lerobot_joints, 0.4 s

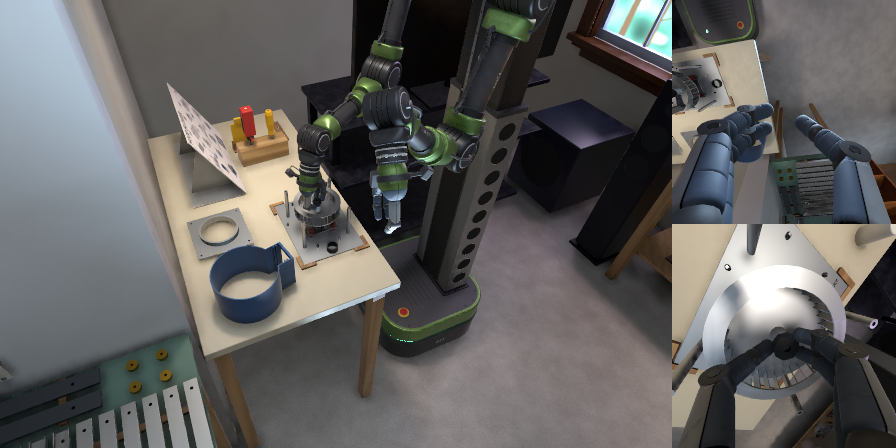R joints -29 12 74 6 -63 167, 482 4 913, -23 -18 -96, -73 -62 29, 20, tips 0 -19 145, 12 18 146, -12 19 146. L joints 19 15 120 -35 -108 -141, 483 421 1209, 0 0 -100, 23 97 0, 25, tips 0 22 146, 12 -20 147, -12 -20 147. Torso joints 823. Base. Camera 852 984 1867, -29 -64 -71, -91 40 1
{"right_j1.pos": -28.9, "right_j2.pos": 12.3, "right_j3.pos": 73.6, "right_j4.pos": 5.6, "right_j5.pos": -63.2, "right_j6.pos": 167.0, "right_grip.pos": 16, "right_thumb_x.pos": 0.0, "right_thumb_y.pos": -19.1, "right_thumb_z.pos": 145.1, "right_index_x.pos": 11.5, "right_index_y.pos": 18.0, "right_index_z.pos": 146.3, "right_middle_x.pos": -11.5, "right_middle_y.pos": 18.8, "right_middle_z.pos": 146.1, "left_j1.pos": 18.8, "left_j2.pos": 15.5, "left_j3.pos": 119.8, "left_j4.pos": -34.7, "left_j5.pos": -107.5, "left_j6.pos": -141.1, "left_grip.pos": 20, "left_thumb_x.pos": 0.0, "left_thumb_y.pos": 21.7, "left_thumb_z.pos": 146.0, "left_index_x.pos": 11.5, "left_index_y.pos": -20.2, "left_index_z.pos": 146.9, "left_middle_x.pos": -11.5, "left_middle_y.pos": -20.4, "left_middle_z.pos": 146.6, "t1.pos": 823.2, "forward.pos": 0.0, "left.pos": 0.0, "turn_left.pos": 0.0}

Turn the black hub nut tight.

{"right_j1.pos": -29.2, "right_j2.pos": 12.4, "right_j3.pos": 73.5, "right_j4.pos": 4.6, "right_j5.pos": -63.0, "right_j6.pos": 168.4, "right_grip.pos": 13, "right_thumb_x.pos": 0.0, "right_thumb_y.pos": -19.7, "right_thumb_z.pos": 144.9, "right_index_x.pos": 11.5, "right_index_y.pos": 17.3, "right_index_z.pos": 146.5, "right_middle_x.pos": -11.5, "right_middle_y.pos": 18.1, "right_middle_z.pos": 146.2, "left_j1.pos": 18.8, "left_j2.pos": 15.5, "left_j3.pos": 119.7, "left_j4.pos": -34.7, "left_j5.pos": -107.5, "left_j6.pos": -141.0, "left_grip.pos": 20, "left_thumb_x.pos": 0.0, "left_thumb_y.pos": 22.4, "left_thumb_z.pos": 145.8, "left_index_x.pos": 11.5, "left_index_y.pos": -20.1, "left_index_z.pos": 146.9, "left_middle_x.pos": -11.5, "left_middle_y.pos": -21.0, "left_middle_z.pos": 146.6, "t1.pos": 823.2, "forward.pos": -0.1, "left.pos": 0.0, "turn_left.pos": 0.0}
